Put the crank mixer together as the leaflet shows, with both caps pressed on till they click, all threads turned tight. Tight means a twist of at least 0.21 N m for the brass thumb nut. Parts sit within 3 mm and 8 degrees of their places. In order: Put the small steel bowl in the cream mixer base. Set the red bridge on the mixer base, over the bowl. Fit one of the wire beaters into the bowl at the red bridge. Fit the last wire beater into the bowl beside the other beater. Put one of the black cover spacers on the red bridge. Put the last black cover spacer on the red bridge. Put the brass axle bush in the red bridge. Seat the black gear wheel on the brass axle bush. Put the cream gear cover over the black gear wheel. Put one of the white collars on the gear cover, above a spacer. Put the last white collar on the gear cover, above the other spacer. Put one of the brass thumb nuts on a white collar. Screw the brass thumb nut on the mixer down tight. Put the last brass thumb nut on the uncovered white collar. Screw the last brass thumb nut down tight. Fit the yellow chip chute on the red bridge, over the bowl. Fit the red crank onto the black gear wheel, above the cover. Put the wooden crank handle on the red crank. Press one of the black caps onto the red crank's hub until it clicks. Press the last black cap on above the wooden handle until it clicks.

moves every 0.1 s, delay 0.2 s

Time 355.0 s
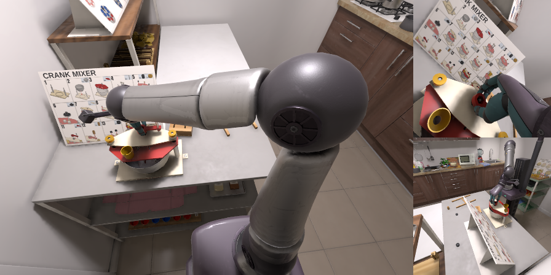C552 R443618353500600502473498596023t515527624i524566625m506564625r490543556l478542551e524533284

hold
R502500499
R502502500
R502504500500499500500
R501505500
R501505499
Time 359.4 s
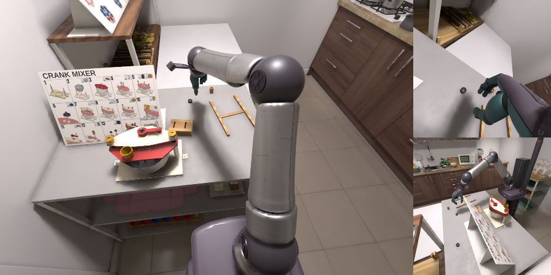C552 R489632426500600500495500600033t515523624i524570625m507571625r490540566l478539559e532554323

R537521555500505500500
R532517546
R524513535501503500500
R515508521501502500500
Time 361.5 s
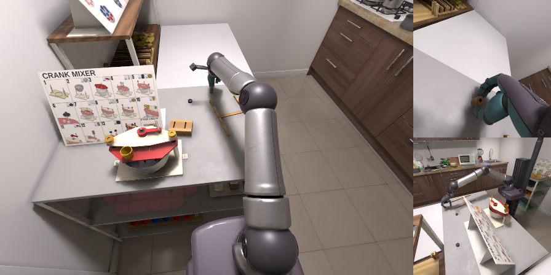C552 R508651454500600500504500600033t515523624i524570625m507571625r490540566l478539559e533581342

Ri500496500m500495500
Rt500503500i500496500m500495500
Rt500503500i500496500m500495500
Ri500496500m500495500
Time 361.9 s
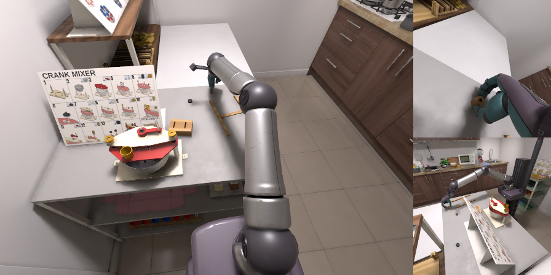C552 R508651454500600500504500600025t515527624i524566625m506566625r490540566l478539559e533581342

Rt500503500i500495500m500495500
Rt500503500i500496500m500495500
Rt500499500i500495500m500500499
Rt500502500i500499500m500498499
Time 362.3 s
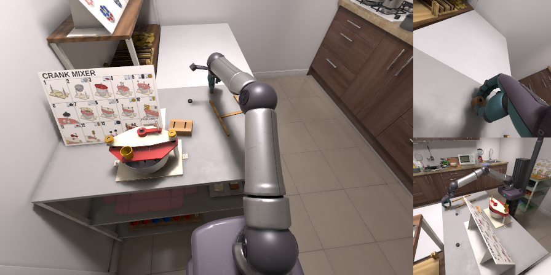C552 R508651454500600500504500600018t515529624i524562625m507561626r490540566l478539559e533581342

Rt500507498i499498499m500497498r500501499l501501499
Rt501511498m499495499r500500497l501501497
Rt500508498m499497499
Ri499497499m500495499r500500497
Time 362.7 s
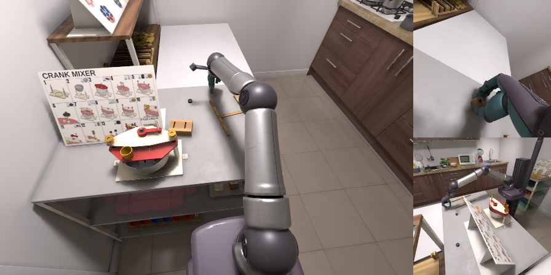C552 R508651454500600500504500600017t515528624i524560626m507559625r490540566l478539559e533581342

Ri499496499m500495498r500500497l500500498
Rl500500498
Rt500508498i500496499r500500497l500500498
Rr500500497l500501498
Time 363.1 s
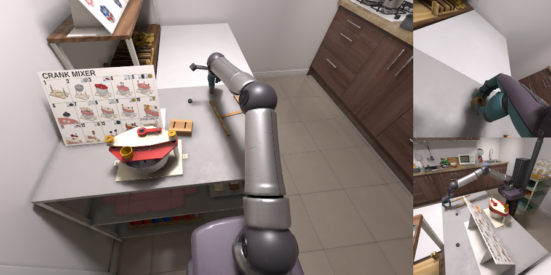C552 R508651454500600500504500600015t515529624i523560625m506559626r490540561l479540556e533581342

Rl500501498
R500497498r500501498l500501498
R499489495t500509498l500501498
R496478490500499500500r500501499
R490467478500498500500r499501499
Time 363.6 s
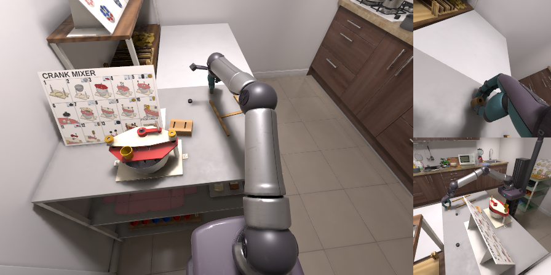C552 R508651454500600500504500600015t515529624i524560625m506559625r490540558l478541553e533581342

R484459464500496500500t501509498m500495498
R478458452500494500500i499496499r500501499e508448467
R475459445500493500500r500501499
R472462441500493500500t501510498
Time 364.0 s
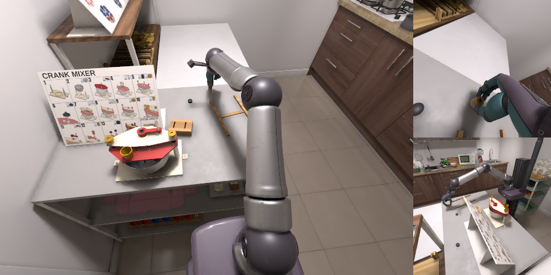C552 R505643449500600500502500600015t515530624i524560625m506559625r490541557l478541551e534573338

R471465438500493500500r500501499
R470468437500493500500t500510497
R471470436499493500500
R470471436499493500500
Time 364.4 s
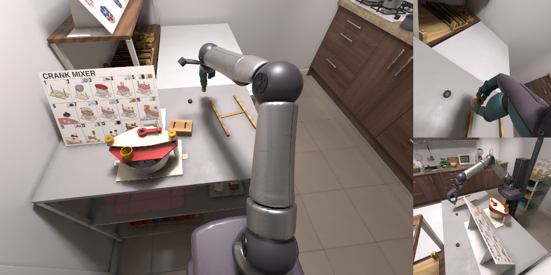C552 R496631432500600501495499600015t515530624i524560626m506559625r490542556l478541551e535557325

R470471436499493500500
R470470436500493500500
R470470436500493500500
R470470436499493500500e501478455
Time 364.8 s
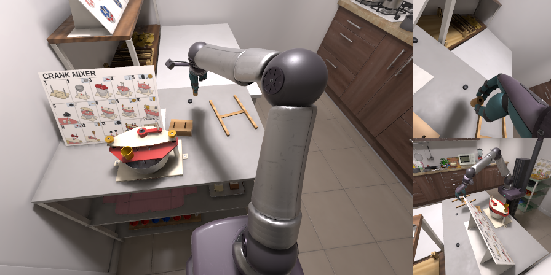C552 R487622413500600501488499599015t515530624i524560626m506559625r490543556l478541551e534544311

R470470436499493500500
R471470437499493500500
R471470437500493500500
R471470437500493500500
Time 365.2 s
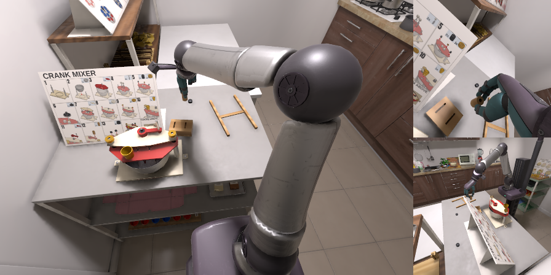C552 R477613394500600501480499598015t515530624i524560626m506559625r490543556l478541551e533537296

R471470437500492500500
R470471437499492500500
R472474439499493500500
R476481448499494500500
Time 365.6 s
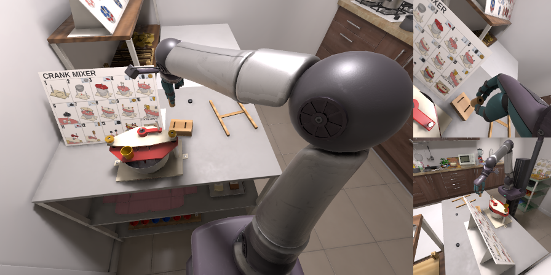C552 R467604375500600501473499596015t515530624i524560626m506559625r490543556l478541551e533532282

R482488459
R489494474500497500500
R495497487
hold
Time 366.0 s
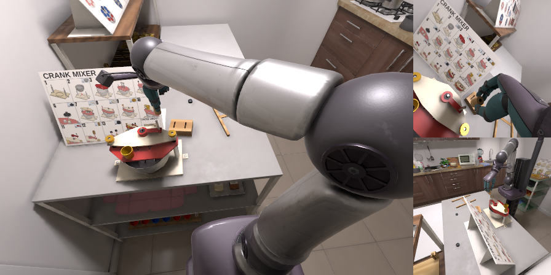C552 R458597358500600501466499594015t515530624i524560626m506559625r490543556l478541551e532530271

hold
hold
hold
R501501499
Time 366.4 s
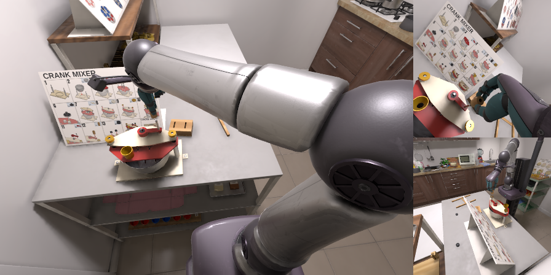C552 R457597355500600501465499594015t515530624i524560626m506559625r490543556l478541551e532530269

R502504499
R502506499
R502507500
R502507500
R502507500
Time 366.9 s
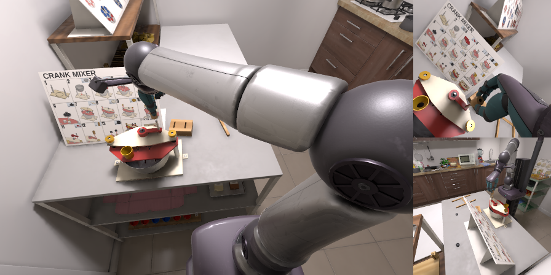C552 R457598355500600501465499594015t515530624i524560626m506559625r490543556l478541551e532530269

R502506499
R502506499
R502507499
R502507499
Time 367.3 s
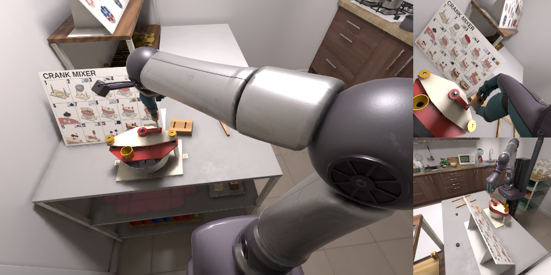C552 R457600355500600501465499594015t515530624i524560626m506559625r490543556l478541551e532530269

R501507499
R501507499
R501507499
R501507500
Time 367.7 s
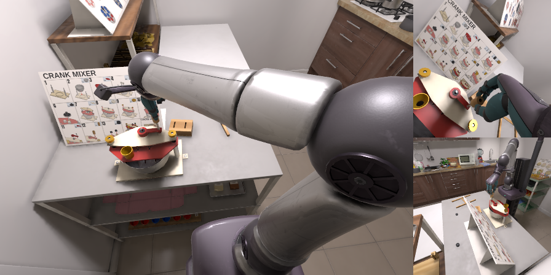C552 R457603355500600501465499594015t515530624i524560626m506559625r490543556l478541551e532530270

R502507500
R502507500
R502507499
R501506499
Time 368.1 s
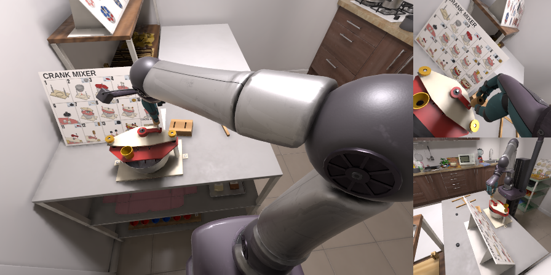C552 R457605355500600501465499594015t515530624i524560626m506559625r490543556l478541551e532530271

R501506499
R501507499t501509498i499495498m500494497
R502507499
R502507499
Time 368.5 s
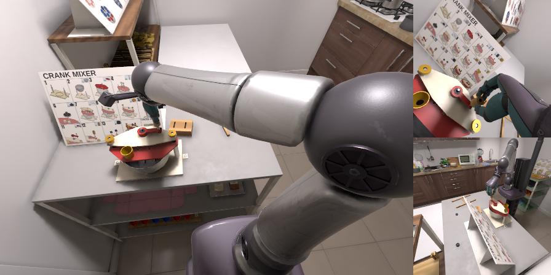C552 R457607355500600501465499594015t515530624i524560626m506559625r490543556l478541551e532530272

R501507499
R501507499
R501507500
R501507499
